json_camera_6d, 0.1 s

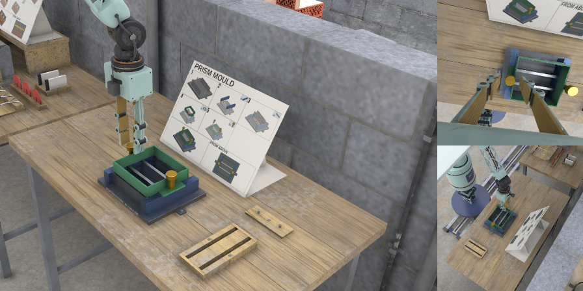R -260 -14 1514, -5 85 52, 71 40 -59, 58. Base. Camera 912, 5 -85 -52
{"arm": {"position": [-0.260, -0.014, 1.514], "rotation": [0.707, -0.338, 0.621, 0.706, 0.399, -0.586], "gripper": 0.058}, "base": [0.000, 0.000, 0.000]}

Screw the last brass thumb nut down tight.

{"arm": {"position": [-0.260, -0.047, 1.492], "rotation": [0.707, -0.351, 0.613, 0.706, 0.392, -0.590], "gripper": 0.098}, "base": [0.000, 0.000, 0.000]}
